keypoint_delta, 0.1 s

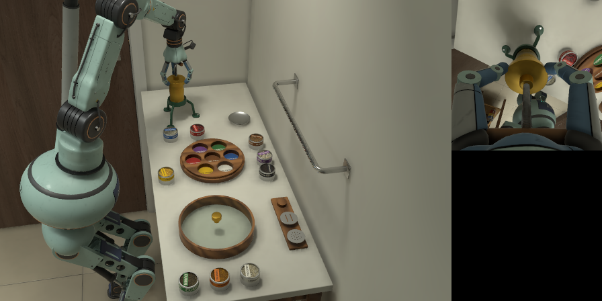R -179 1059 1797, 0 100 0, 23 0 -97, 67, tips 0 -42 146, 36 21 146, -36 21 146. Base. Camera 1247, 1 62 78, 100 -2 0

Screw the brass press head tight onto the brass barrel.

R500500500529500487471500514t500520495i476486491m524483491 B500500500
